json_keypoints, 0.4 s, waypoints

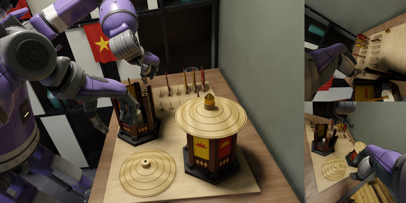R 388 -200 285, 1 0 -100, 77 64 0, 34, tips 15 22 124, 21 72 125, 4 71 125, -12 72 122. L 448 155 202, -22 30 -93, -68 -73 -8, 7, tips 15 -31 125, 16 -63 125, 7 -43 74, -10 -40 66. Base. Camera 513 -567 564, -8 84 -54, 99 0 -15
{"right": {"points": [387.7, -199.7, 404.9, 367.3, -217.3, 284.8, 409.2, -182.6, 285.0], "thumb": [14.6, 22.3, 123.9], "index": [20.9, 71.8, 125.2], "middle": [4.1, 71.5, 124.9], "ring": [-12.4, 72.3, 121.7]}, "left": {"points": [473.9, 119.1, 313.8, 438.6, 145.1, 201.3, 457.3, 165.0, 203.4], "thumb": [15.3, -30.8, 124.6], "index": [15.6, -63.0, 125.2], "middle": [6.5, -43.4, 74.4], "ring": [-10.0, -40.4, 65.7]}, "base": [0.0, 0.0, 0.000]}

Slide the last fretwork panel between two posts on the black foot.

{"right": {"points": [387.9, -199.3, 404.9, 367.4, -217.1, 284.8, 409.5, -182.2, 284.9], "thumb": [14.6, 22.0, 123.9], "middle": [4.1, 71.8, 124.7], "ring": [-12.4, 72.0, 121.7]}, "left": {"points": [565.7, 180.5, 266.4, 539.8, 218.1, 154.5, 565.8, 228.5, 155.5], "thumb": [15.3, -30.1, 124.6], "index": [15.6, -63.2, 125.1], "middle": [6.5, -43.3, 74.4], "ring": [-10.0, -40.4, 65.3]}, "base": [-0.2, 0.0, 0.000]}
